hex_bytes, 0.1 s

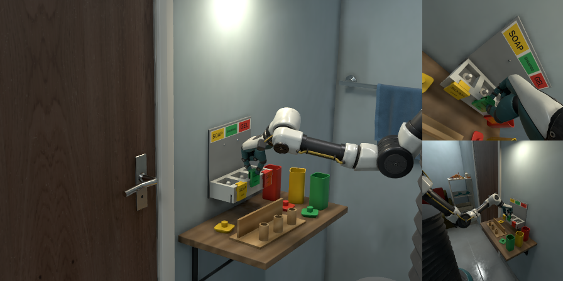R 138 600 1859, 5 95 29, -79 -14 59, 4, tips 15 34 123, 16 61 125, 7 45 62, -11 42 56, -22 41 51. Base. Camera 753, 0 26 96, 100 -1 0

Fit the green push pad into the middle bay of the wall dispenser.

8127F2829800800800FFF800800800800800800800800800800800800800800800800800800
